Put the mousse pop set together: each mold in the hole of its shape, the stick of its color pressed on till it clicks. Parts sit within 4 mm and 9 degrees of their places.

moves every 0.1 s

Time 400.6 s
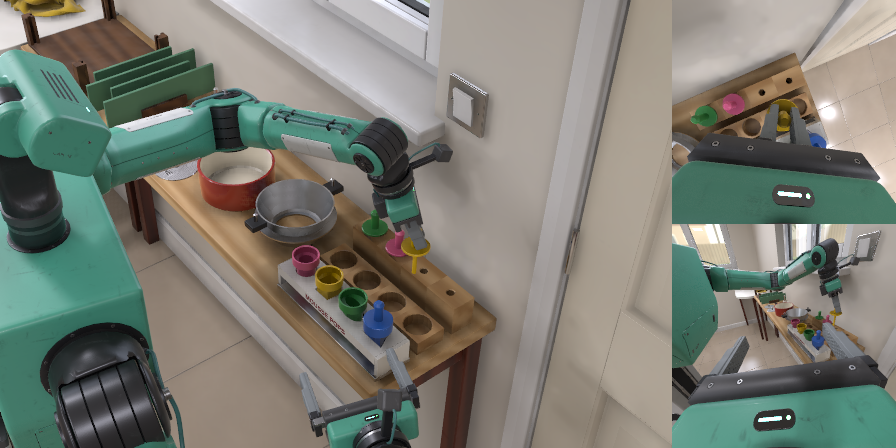C540 R500736461474507596596490527110e463806386 L532764554535594502507500400017e448739612

L446501504
L446501504
L448501503
L452502502
L461503502
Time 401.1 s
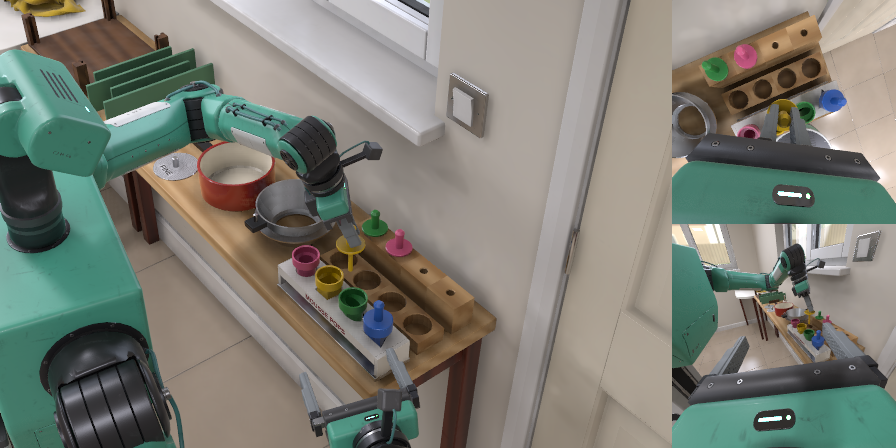C540 R500736461474507596596490527110e463806386 L505764556535594502507500400017e433742624

L475505501
L486505501
L494503500
hold
L499500500
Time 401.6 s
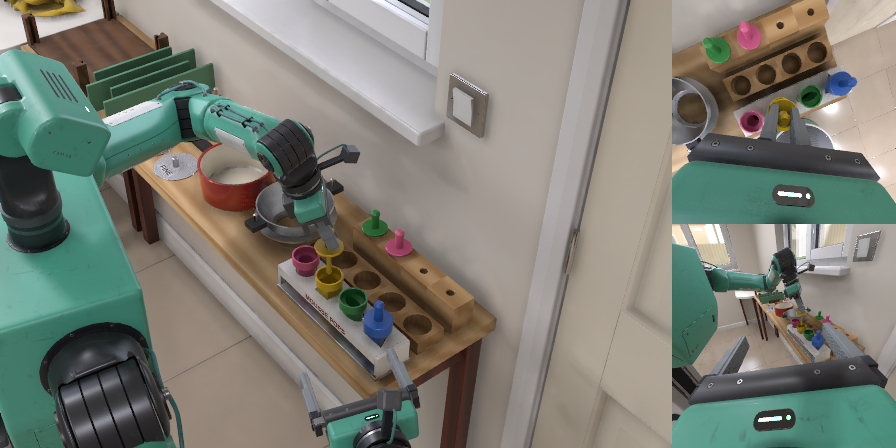C540 R500736461474507596596491527110e463806386 L498766556534594502507500400017e429743626

hold
hold
L499511501
L499524501
L499529501e492511501
L499528501
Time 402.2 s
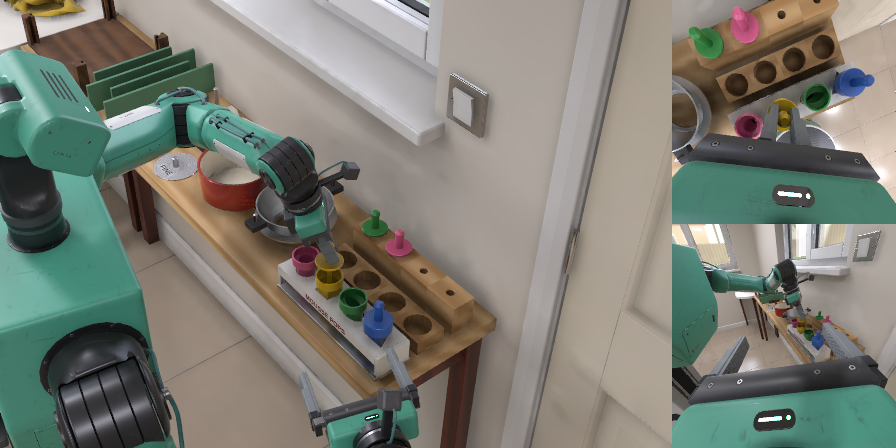C540 R500736461474507596596491527110e463806386 L498775556534594502507500400017e426747627

L499522500
L499517499
L499514499
L499513500
L498516500
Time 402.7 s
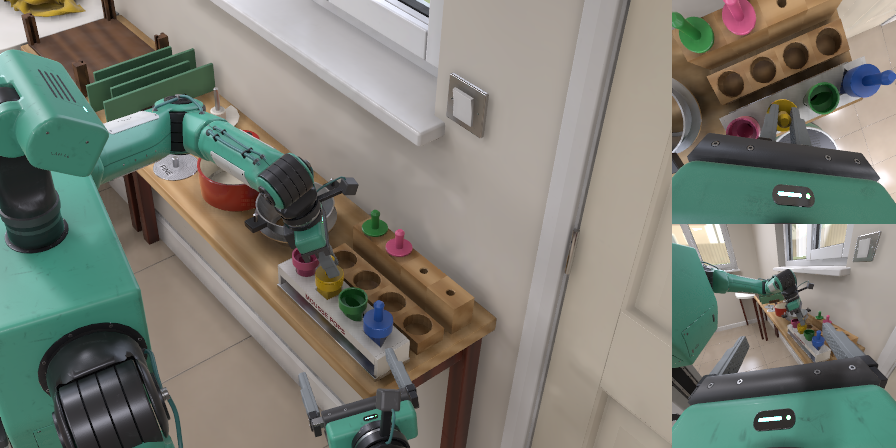C540 R500735461474507596596490527110e463806386 L498783556535594503507500400017e424751627

L498520500
L499518500
L499515501
L499505501
L499494501
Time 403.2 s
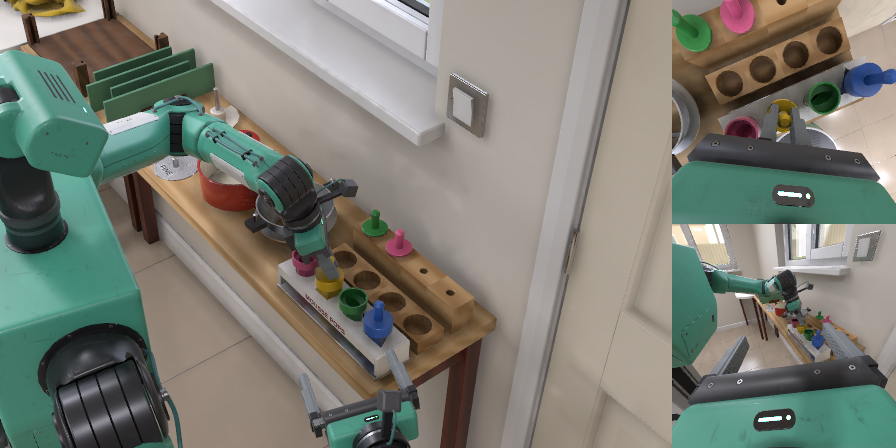C540 R501736461474507596596491527110e463806386 L498784556535594502507500400017e423752627

L499491501
L498492500
L498495499501499499500
hold
hold
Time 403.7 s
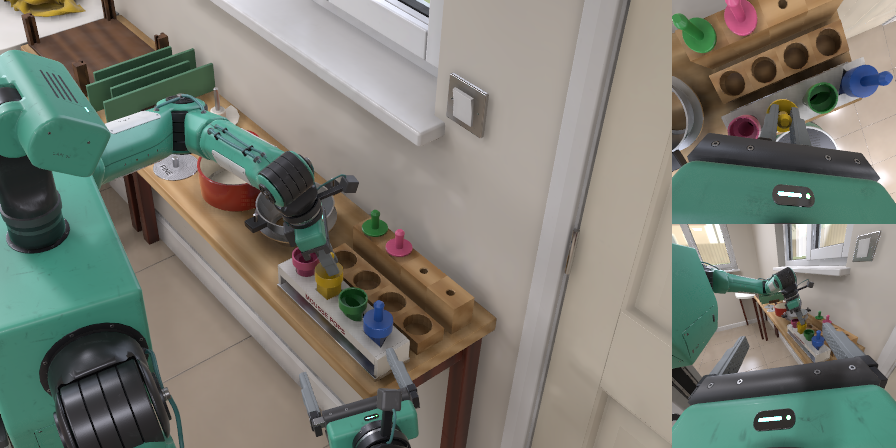C540 R500736461474507596596490527110e463806386 L498781556534594503508500400017e425751627

hold
L499504500
L499508500
L499506500
L499502500500500500523
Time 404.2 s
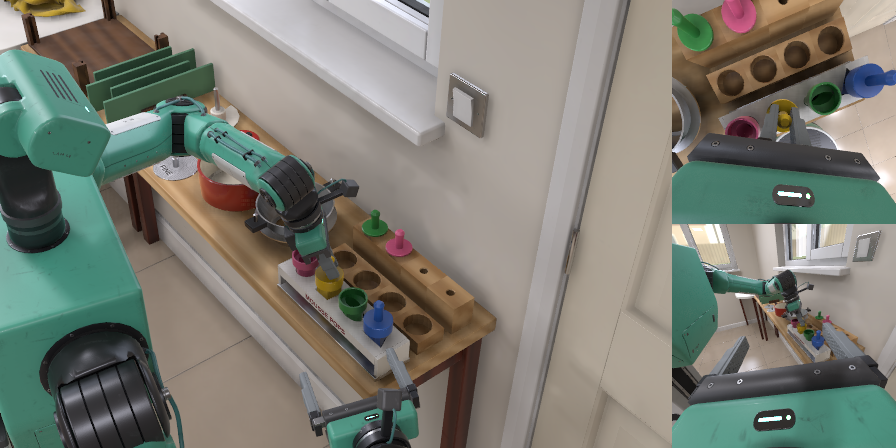C540 R500736461474507596596490527110e463806386 L498784556534594503508501400021e424752626

hold
L499501500
hold
L499499500
L501489501
L505478505
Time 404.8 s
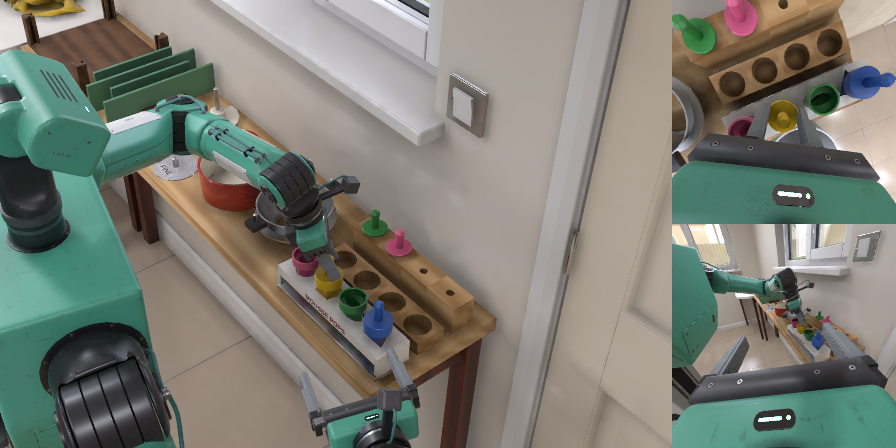C540 R500736461474507596596491527110e463806386 L498781557534594503508501400040e425751626

L516478515500497500500
L529486525499495501500
L537495532499493501500e507491499
L539499535500493500500
L537502533500493500500
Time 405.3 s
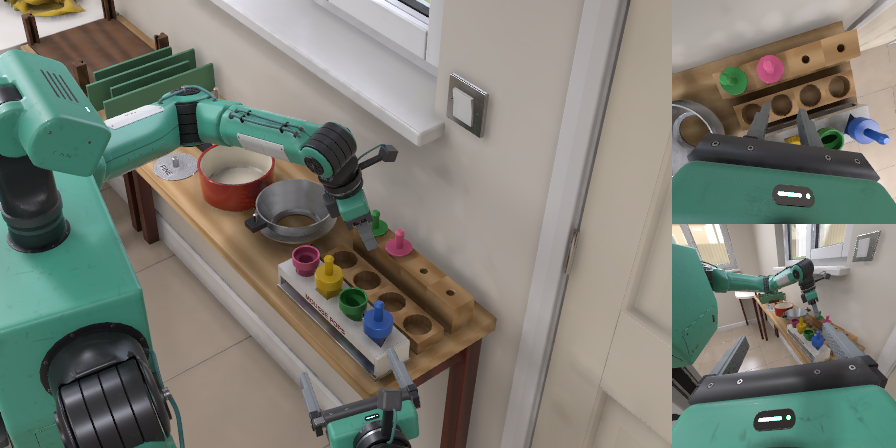C540 R501736461474507596596491527110e463806386 L516776572532594506518500402040e428746626

L533502530500494500500
L524501522500496500500
L515500514500497500500
L507500506
hold
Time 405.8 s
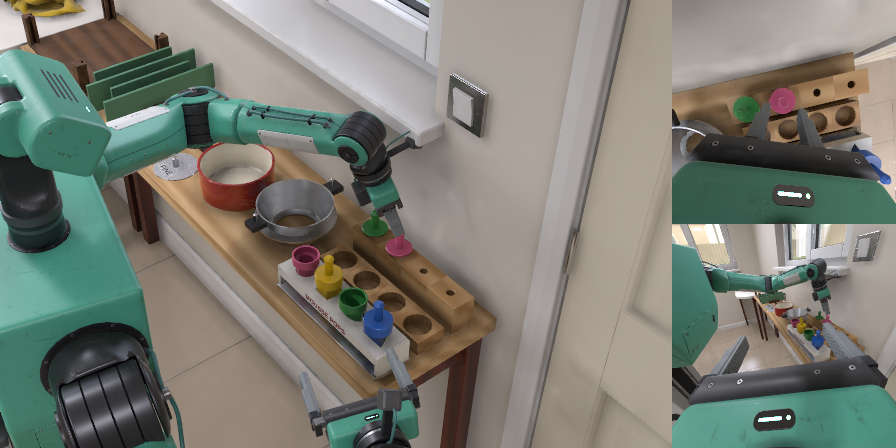C540 R500736461474507596596490527110e463806386 L526777580531595507524500403040e432745624

L499500500
hold
L499499501
hold
L499499500
hold
L499501500
L501508500
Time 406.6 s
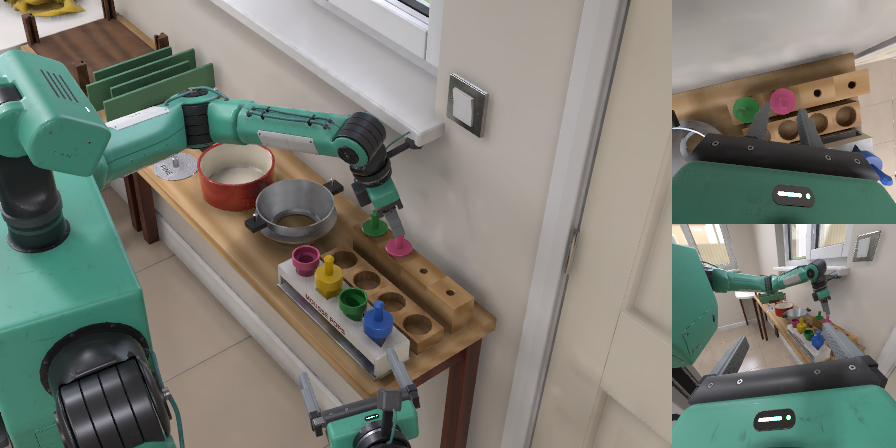C540 R500736461474507596596490527110e463806386 L527778581531595508524500403040e432745624

L504515501
L506519501500499499500
L507520502
L505517502
L503511501
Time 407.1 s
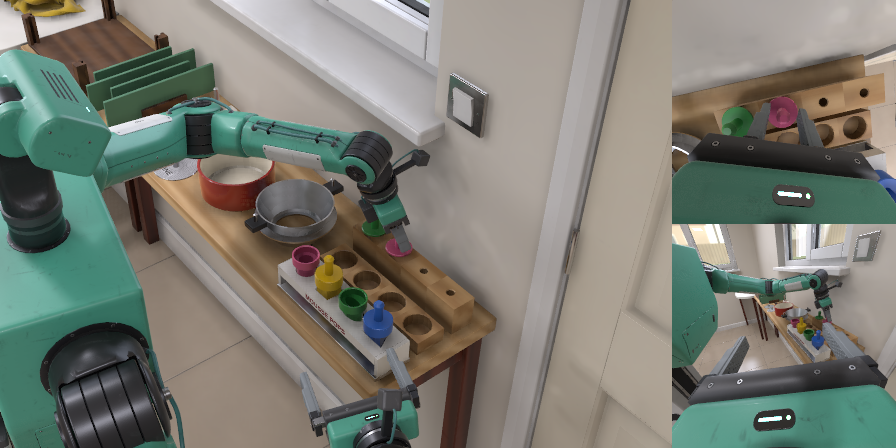C540 R500736461474507596596491527110e463806386 L530788581532594508525500403040e433750622

L501505501
hold
hold
L499499499500500500473
hold
L499499500
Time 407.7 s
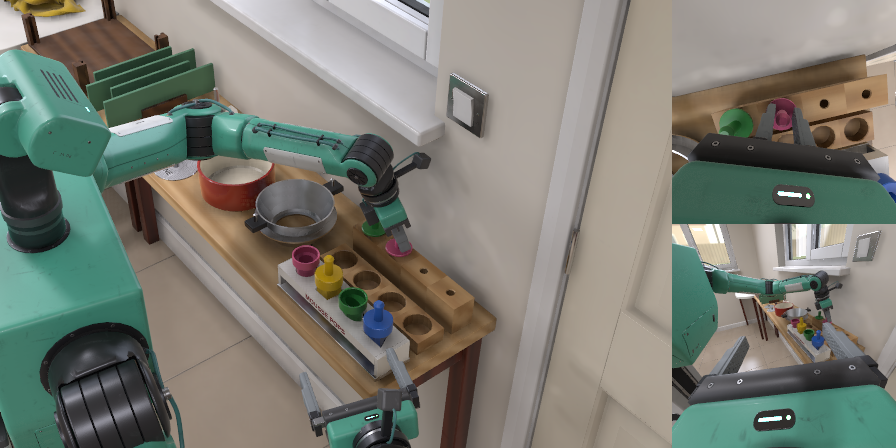C540 R500736461474507596596490527110e463806386 L530789581532594508525500403018e433751622

hold
L498497500
L499487500500500500495e503491501
L499474500
L498462500
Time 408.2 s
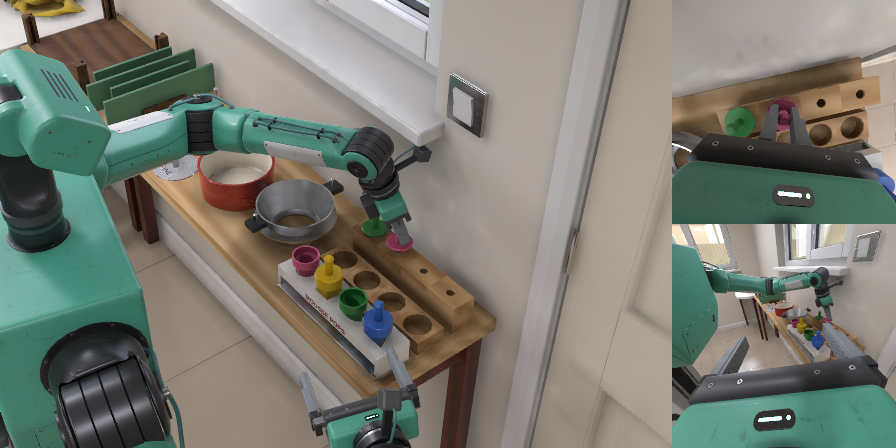C540 R500736461474507596596491527110e463806386 L530785582532594508525500403017e433747622

L494457499
L481462495
L467473492
L456483489
L450488487e477496514
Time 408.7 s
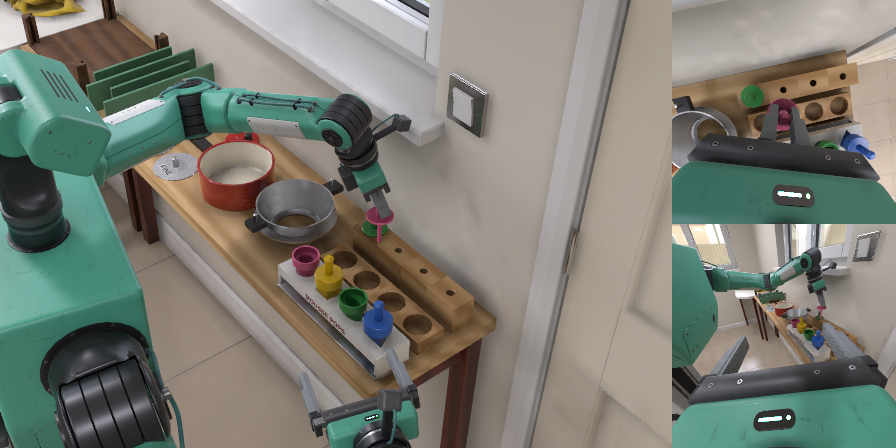C540 R500736461474507596596491527110e463806386 L518766578532594508525500403017e429742627

L447492486e475496514
L448495486
L451499487
L456501489
L469503492
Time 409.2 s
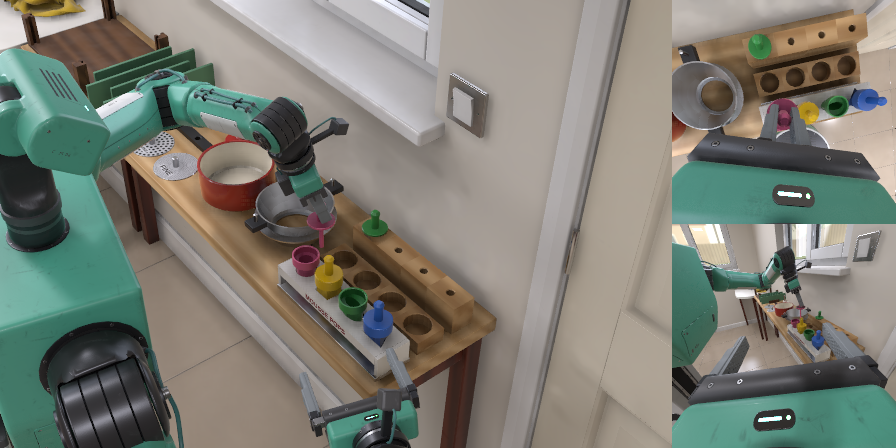C540 R500736461474507596596490527110e463806386 L494764572532594508525500403017e416741633

L481505494500500500500
L491504497
L497502499
hold
hold
